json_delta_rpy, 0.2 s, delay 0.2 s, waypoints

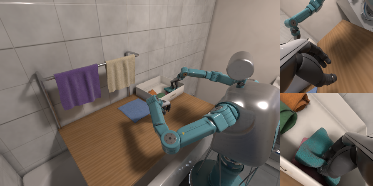R 667 -164 62, -14 0 -99, 99 -1 -14, 7, tips 12 28 125, 21 48 125, 4 52 126. L 462 230 102, 2 -24 -97, -8 97 -24, 28, tips 15 -25 124, 21 -68 125, 4 -69 125. Base. Camera -18 922 762, 64 -57 -51, -67 -74 -1

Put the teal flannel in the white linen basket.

{"right": {"position": {"x": 0.4, "y": -0.3, "z": 1.0}, "rotation": {"roll": 0.0, "pitch": 2.0, "yaw": 0.0}, "grip": 0.32, "thumb": {"thumb_x": 3.2, "thumb_y": -7.3, "thumb_z": -0.8}, "index": {"index_x": 0.1, "index_y": 23.2, "index_z": 1.4}, "middle": {"middle_x": 0.3, "middle_y": 20.5, "middle_z": 0.2}}, "left": {"position": {"x": 0.9, "y": 0.7, "z": 0.4}, "thumb": {"thumb_x": -0.1, "thumb_y": 0.1, "thumb_z": -0.1}, "index": {"index_x": -0.5, "index_y": -0.6, "index_z": -0.6}, "middle": {"middle_x": 0.0, "middle_y": 0.5, "middle_z": -0.1}}, "base": {"forward": 0.1, "left": 0.1, "turn_left": 0.0}}
